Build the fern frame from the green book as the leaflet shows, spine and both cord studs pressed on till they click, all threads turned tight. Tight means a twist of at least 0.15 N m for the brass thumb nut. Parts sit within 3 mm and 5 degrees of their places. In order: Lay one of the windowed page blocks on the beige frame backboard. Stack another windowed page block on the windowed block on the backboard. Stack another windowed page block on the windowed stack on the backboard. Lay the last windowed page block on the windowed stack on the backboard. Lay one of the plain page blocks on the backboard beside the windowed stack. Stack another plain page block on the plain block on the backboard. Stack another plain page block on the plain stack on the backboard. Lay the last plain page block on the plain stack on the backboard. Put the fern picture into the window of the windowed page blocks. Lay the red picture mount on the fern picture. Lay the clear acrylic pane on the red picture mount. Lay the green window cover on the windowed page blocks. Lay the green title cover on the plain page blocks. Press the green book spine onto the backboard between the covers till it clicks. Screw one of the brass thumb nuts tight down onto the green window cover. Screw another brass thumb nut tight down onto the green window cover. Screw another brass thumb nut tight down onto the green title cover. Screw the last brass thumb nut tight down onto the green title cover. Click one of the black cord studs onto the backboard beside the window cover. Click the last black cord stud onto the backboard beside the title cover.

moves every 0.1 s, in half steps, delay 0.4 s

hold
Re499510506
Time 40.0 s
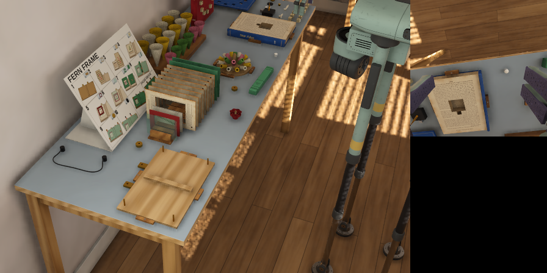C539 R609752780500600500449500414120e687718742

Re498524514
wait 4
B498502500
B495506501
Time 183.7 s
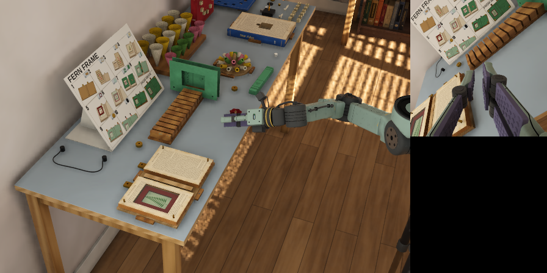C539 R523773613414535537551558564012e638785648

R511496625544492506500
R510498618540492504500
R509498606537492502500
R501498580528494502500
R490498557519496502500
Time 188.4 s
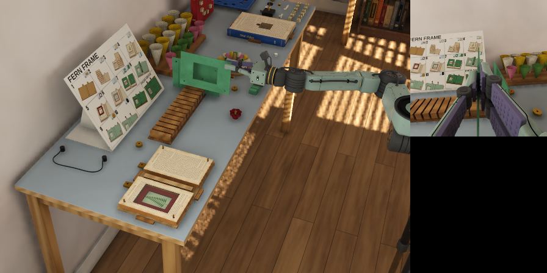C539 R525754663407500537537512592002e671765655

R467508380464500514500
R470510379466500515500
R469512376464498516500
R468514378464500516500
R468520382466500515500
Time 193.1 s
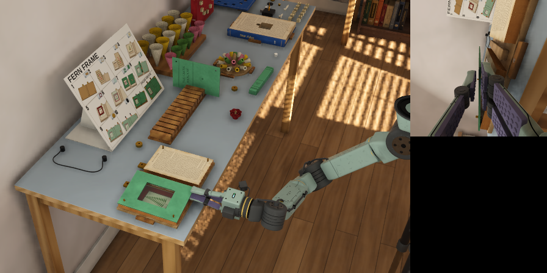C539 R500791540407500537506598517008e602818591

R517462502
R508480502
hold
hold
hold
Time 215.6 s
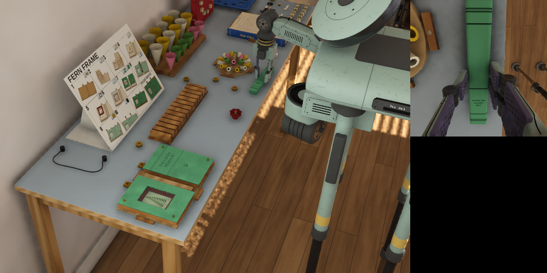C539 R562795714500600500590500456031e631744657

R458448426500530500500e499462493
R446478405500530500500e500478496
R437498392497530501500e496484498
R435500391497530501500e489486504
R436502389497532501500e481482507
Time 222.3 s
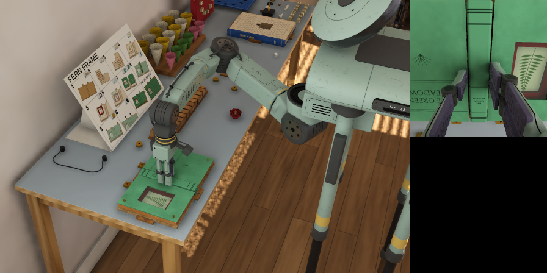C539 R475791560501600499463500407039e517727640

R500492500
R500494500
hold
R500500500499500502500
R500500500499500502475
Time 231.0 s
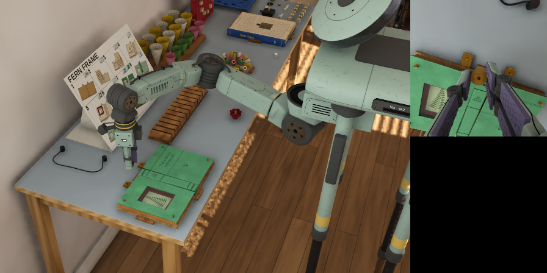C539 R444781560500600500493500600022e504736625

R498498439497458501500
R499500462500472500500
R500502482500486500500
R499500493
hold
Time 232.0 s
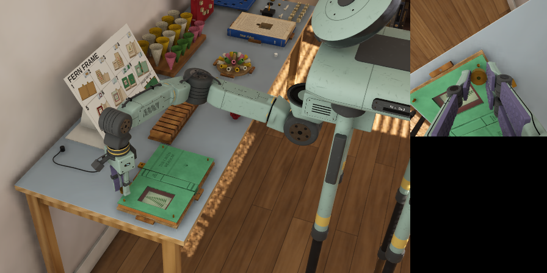C539 R443781536500600500439500579022e496737607

R499518497
R500516500
R500510500
R500504500
hold
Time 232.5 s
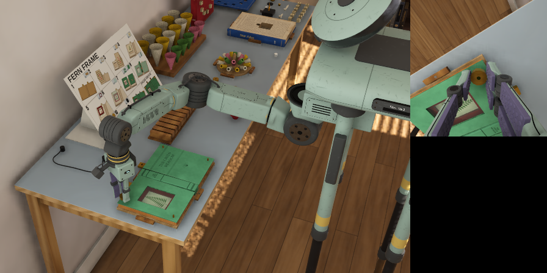C539 R442789536500600500439500579022e495742608

hold
R500502500500548500500e502488501
R500502500500596500500
R500502500500618500500
R500502500500622500500e499494497
R500502500500624500500
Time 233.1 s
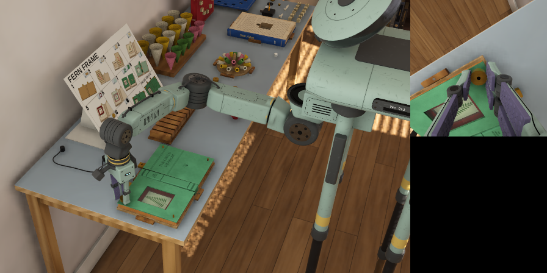C539 R442790536500600500439500579022e495742608

R500502500500622500500e502490501
R500502500498622499500
R500502500498622499500e502488501
R500502500500624500500
R500502500500620500500e501488498
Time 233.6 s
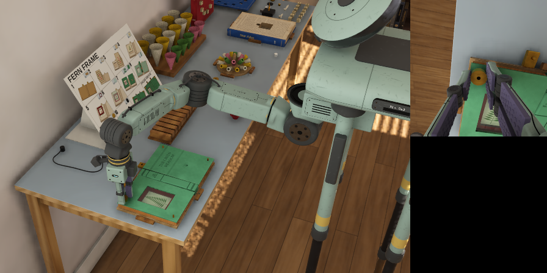C539 R442790536500600500531500595022e496740608

R500502500500618500500
R500502500500620500500e503484499
R500502500500620500500
R500502500500620500500e504488502
R500502500498622499500
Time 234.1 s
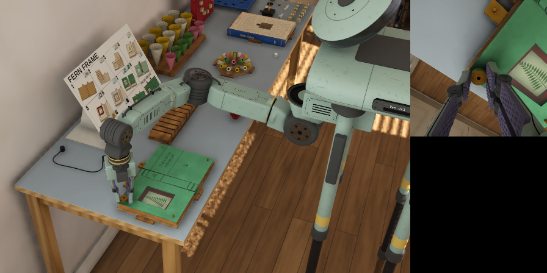C539 R442790536500600500600500504022e496737608

R500502500500620500500e503486499
R498502499500622500500
R498502499500620500500e504482497
R498502499500620500500
R500502500500622500500e505480498
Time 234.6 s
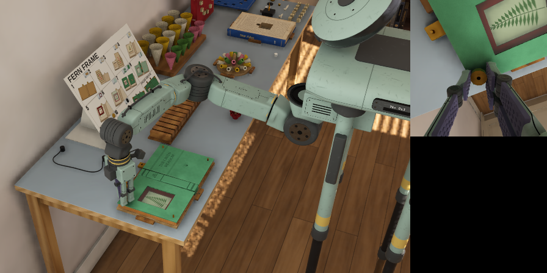C539 R443790536500600500550500414022e497734608

R500502500500622500500
R500502500500622500500e505480498
R499502502500622500500
R499502502500620500500e504480495
R499502502500622500500
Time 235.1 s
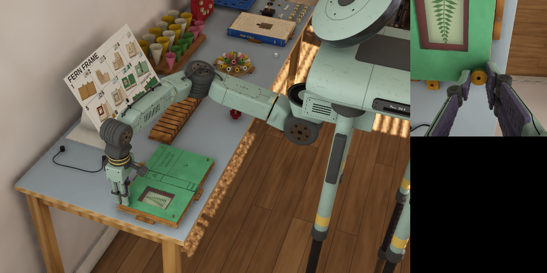C539 R443790536500600500457500410022e498730607

R500502500500614500500e505478494
R500502500500572500500
R500502500500530500500
hold
hold
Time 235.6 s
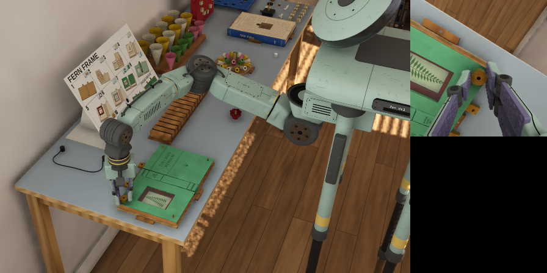C539 R442790536500600500400500507022e499724606

R499502502500450500510
R499502502500400500508e496518505
R499502502500376500500
R500500500500372500500e496518505
R501500498500376500500
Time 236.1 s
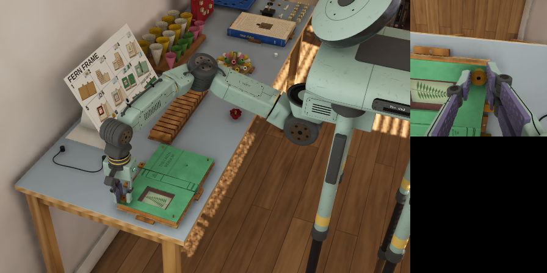C539 R442790536500600500403500526022e499724606

R500498500500376500500e496516503
R500500500500376500500
R499500502500376500500e496516503
R500500500500376500500
R500500500499376502500e496514503
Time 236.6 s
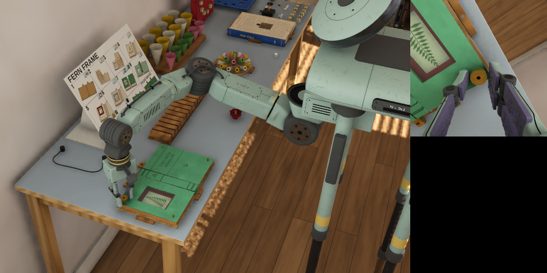C539 R442790536500600500425500433030e498729607

R500500500499374502500
R500500500500374500500e499512502
R500500500500374500500
R500500500502374501500e498510499
R500502500502374501500
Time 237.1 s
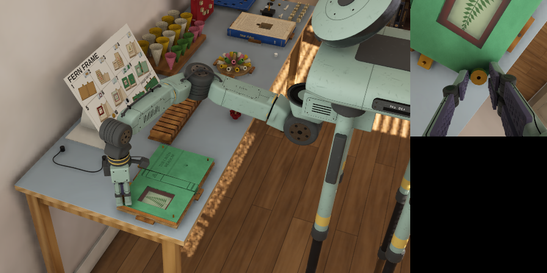C539 R442790536500600500537500407030e497734608

R499500497500372500500e498510499
R500500500500376500500
R500500500500376500500e498508499
R500502500500374500500
R498500499500374500500e500506500
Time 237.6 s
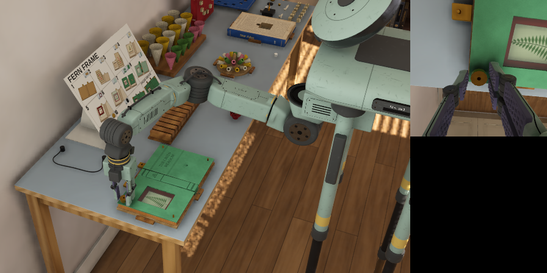C539 R442790536500600500600500494030e496738608

R500500500500374500500
R500500500500376500500e501506503
R500500500500374500500
R500500500500390500489e500502500
R501500498500474500500
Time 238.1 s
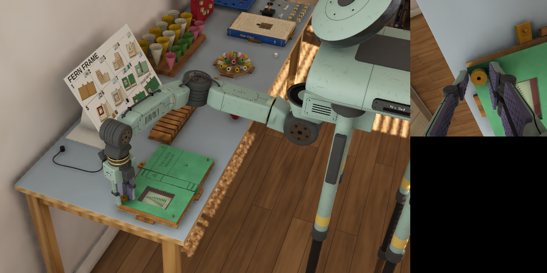C539 R442790536500600500549500587030e496740608

R500500500500566500500
R500500500500614500500e503494504
R499500502500624500500
R499500502500628500500e502488501
R499500502500624500496
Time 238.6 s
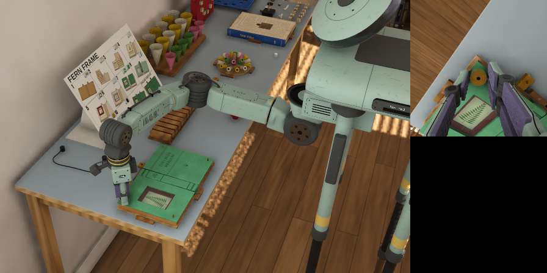C539 R442790536500600500477500597024e496741608

R500500500500626500500e502488501
R500500500500626500500
R502500501500626500500e501486498
R502500501500624500500
R502500501500628500500e503484499
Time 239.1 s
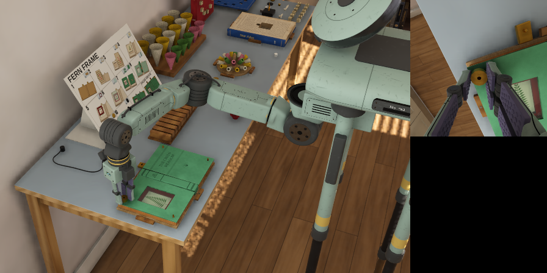C539 R442790536500600500574500567022e496739608

R502500501500624500500
R500500500500626500500e503484499
R501500498500626500500
R501500498500624500500e504484500
R501500498498624499500
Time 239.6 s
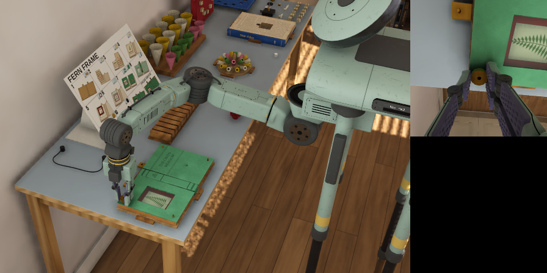C539 R442790536500600500587500451022e497736608

R501500498498624499500e504482497
R501500498500626500500
R501500498500626500500e504482497
R499500497500624500500e504480495
R499500497500622500500
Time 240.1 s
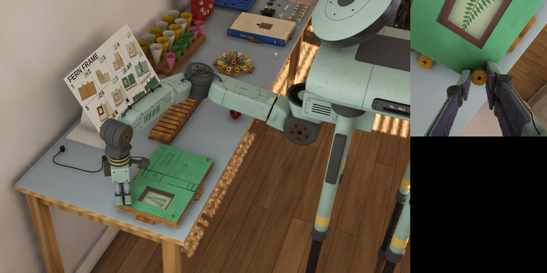C539 R442790536500600500494500400022e497732608

R498500499500624500500e504480495
R498500499500626500500
R498500499500616500500e507476495
R498500499500576500500
R498500499500530500500
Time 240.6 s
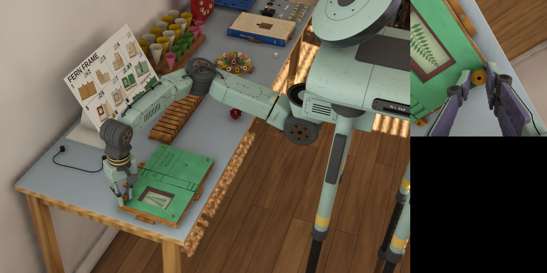C539 R443791536500600500412500452022e498728607

R498500499500506500500
hold
hold
R498500499499450502510
R500500500499400502508e495518506
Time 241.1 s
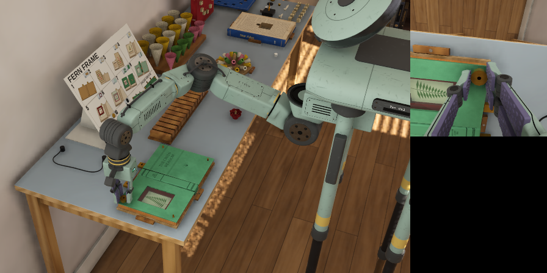C539 R443791536500600500404500528022e499724606

R500500500500374500500
R499500502500372500500e494520504
R499500502500374500500
R499500502500374500500e496516503
R500502500500376500500
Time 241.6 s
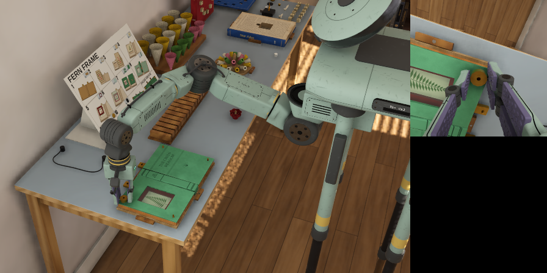C539 R442791536500600500400500497029e499726607

R500500500502376501500e497516501
R502500501502374501500
R500498500500374500500e497514501
R500500500500374500500
R500502500500376500500e497512501
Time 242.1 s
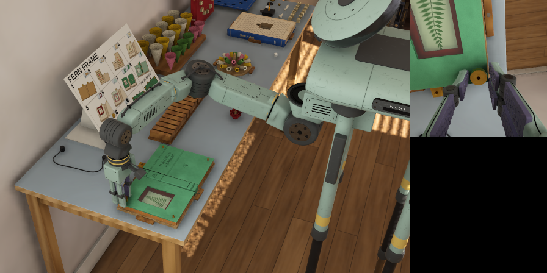C539 R442791536500600500471500404030e497732608

R500500500500376500500
R500500500500374500500e496512498
R500502500500374500500
R498500499500374500500e497508496
R500500500500374500500
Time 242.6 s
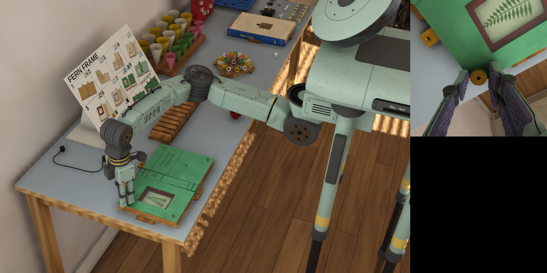C539 R442790536500600500574500433030e497736608

R500500500500374500500e497506496
R500500500500374500500
R498498499499376502500e498506499
R500500500499376502500
R500500500500372500500e501506503
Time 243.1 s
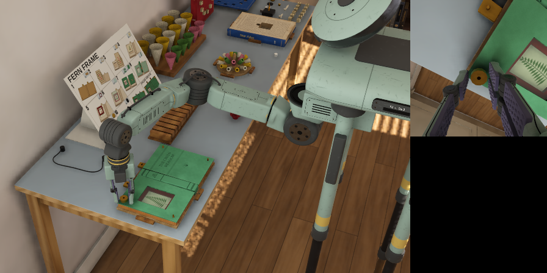C539 R442791536501600500592500538030e496739608

R500502500500376500500
R501500498500390500489e500504500
R500500500500476500500
R500500500500566500500e502490501
R500500500500614500500
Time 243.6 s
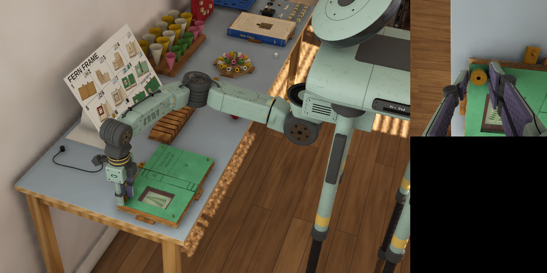C539 R442790536500600500517500598030e496741608

R500500500500624500500
R500500500500624500500e502490501
R500500500500626500496
R500500500500626500500e501486498
R500500500500624500500
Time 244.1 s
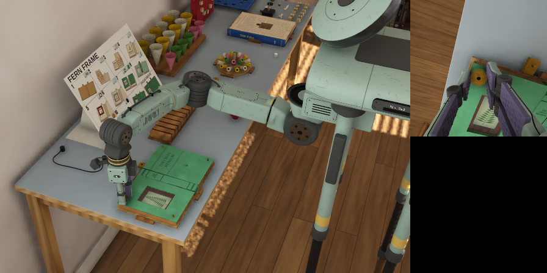C539 R442790536500600500518500598023e496741608

R500500500500626500500e501488498
R500500500500624500500
R500500500500626500500e503486499
R500500500500626500500
R500500500500624500500e503484499
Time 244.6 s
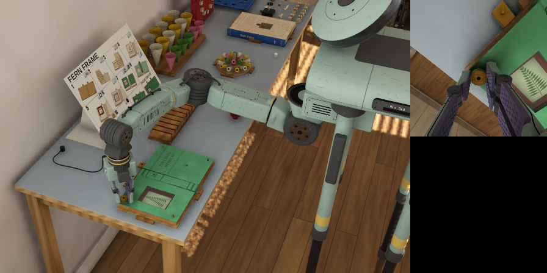C539 R442791536500600500596500526022e496738608

R500500500500624500500
R500500500500628500500e503486499
R500500500500624500500e504482497
R500500500500626500500
R500500500500624500500e504482497
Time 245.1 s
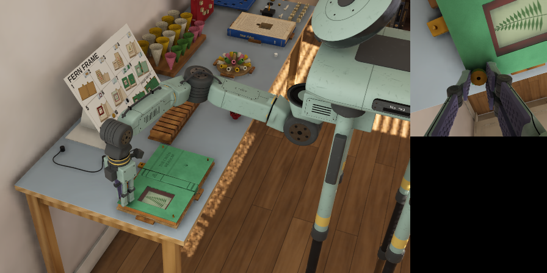C539 R442791536500600500557500418022e497735608

R500500500500626500500
R500500500500626500500e505480498
R500500500500624500500
R500500500500626500500e506476496
R500500500500626500500
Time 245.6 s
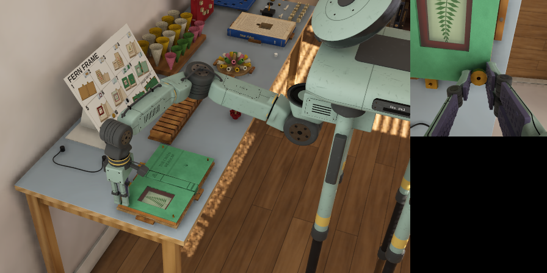C539 R442791536500600500451500413022e498731607

R500500500500618500500
R500500500500574500500e504486497
hold
hold
R500500500500500500500
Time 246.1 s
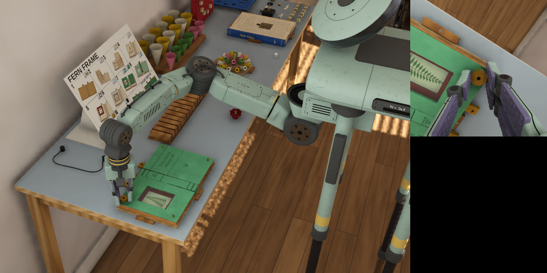C539 R442791536500600500400500507022e499726606

R500500500500492500510
R500500500500450500508
R500500500500404500500e497516505
R500500500500380500500
R500500500500374500500e497518505
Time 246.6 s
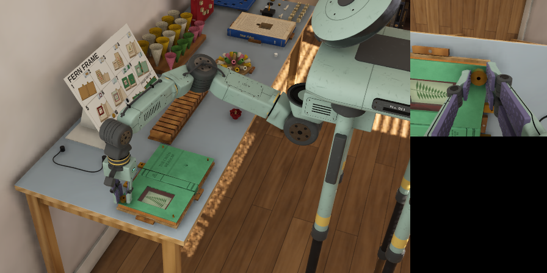C539 R442791536500600500404500529022e499725606

R500500500500376500500
R500500500500376500500e496516503
R500502500500376500500
R499500502500372500500e496518503
R500502500500374500500
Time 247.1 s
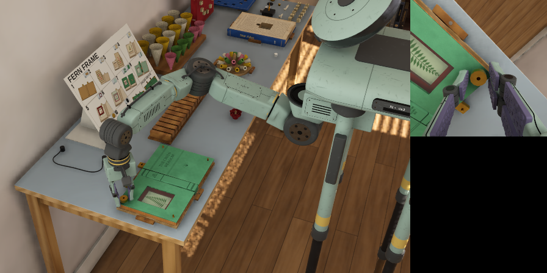C539 R442791536500600500418500443030e498730607

R500500500499376502500e498512504
R502500501500374500500
R499498502500374500500e499510502
R498500499500376500500
R500502500500376500500e498508499
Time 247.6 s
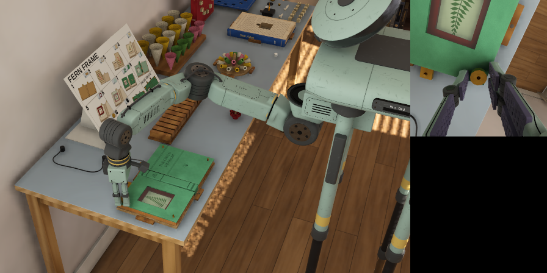C539 R442791536500600500516500401030e497734608

R500500500500374500500
R500498500499376502500e496508498
R501500498499374502500
R500502500500378500500e498508499
R500502500500374500500
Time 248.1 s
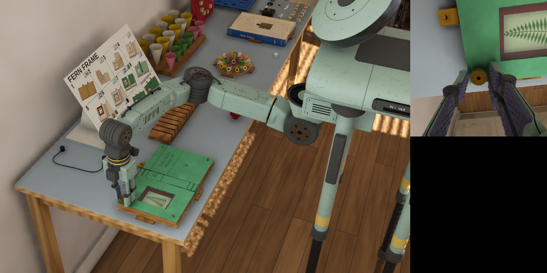C539 R442791536501600500596499472030e496737608

R498500499500372500500e500508500
R500500500500374500500
R500500500502376501500e500506500
R500500500499376502500
R501500498500392500489e500502500
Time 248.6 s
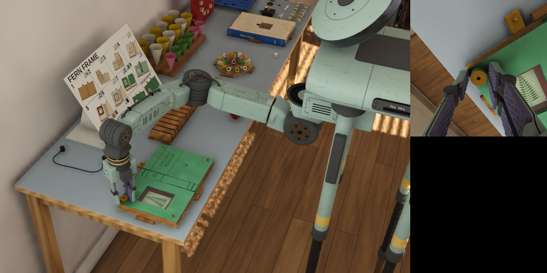C539 R442791536500600500567500574030e496740608

R500500500500474500500
R500500500500566500500
R500500500500614500500e502492501
R500500500500624500500
R500500500500624500500e502488501
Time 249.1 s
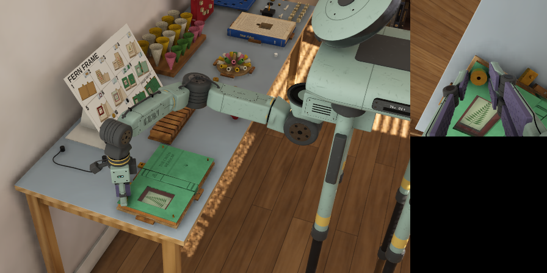C539 R442791536500600500473500596028e496742608

R500500500500624500496
R500500500500626500500e501488498
R500500500500626500500
R502500501500624500500e502490501
R502500501500626500500e501486498
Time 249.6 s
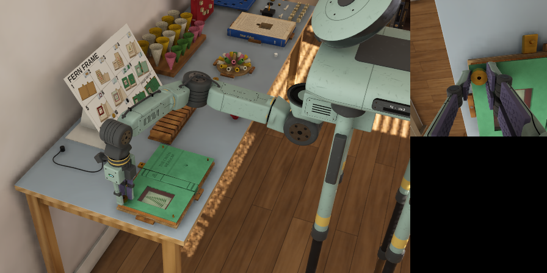C539 R442791536500600500567500575022e496740608

R502500501500624500500
R502500501500624500500e504486502
R503500499500626500500
R503500499500624500500e503486499
R503500499498624499500
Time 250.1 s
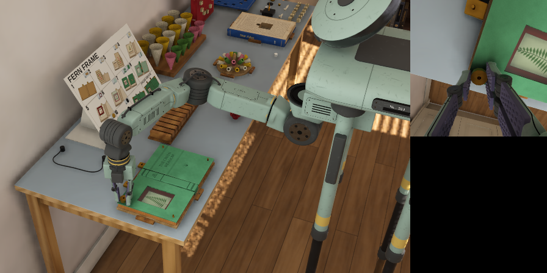C539 R442791536500600500598500482022e496737608

R501500498498622499500e503484499
R501500498500624500500
R501500498500624500500e504482497
R501500498500624500500
R501500498500626500500e504478495
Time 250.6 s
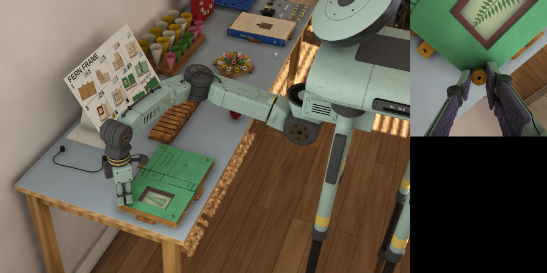C539 R442791536500600500527500404022e497735608

R499500497500624500500
R499500497500626500500e506478496
R499500497500626500500
R498500499500616500500e505478494
R498500499500578500500
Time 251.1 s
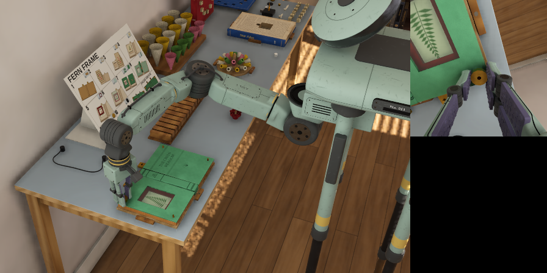C539 R442791536500600500418500443022e498729607

hold
hold
R498500499499500502500
hold
hold
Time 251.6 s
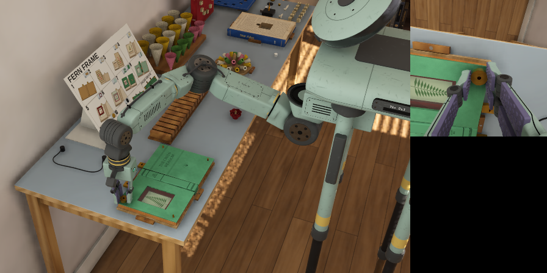C539 R442791536500600500404500527022e499725606

R498500499500452500510
R498500499500406500508e496518505
R498500499500384500500
R500500500500380500500e497518505
R501500503500382500500
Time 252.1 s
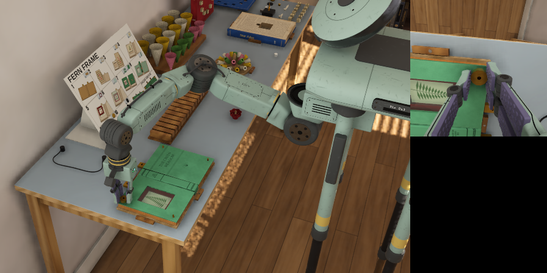C539 R443791536500600500404500526022e499726606

R500500500500384500500e497518505
R500500500500382500500e496514503
R500500500500384500500
R499500502500380500500e498514504
R499500502500384500500
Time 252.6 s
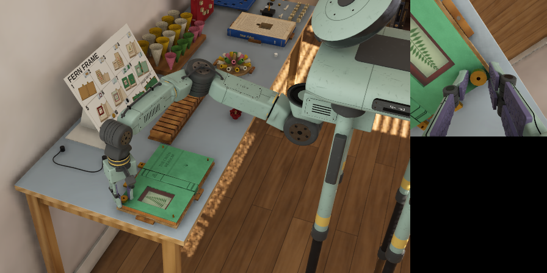C539 R442791536500600500420500439030e498730607

R500500500500384500500e496512498
R500502500500382500500
R500500500500382500500e499510502
R500500500500382500500
R500500500500382500500e498508499
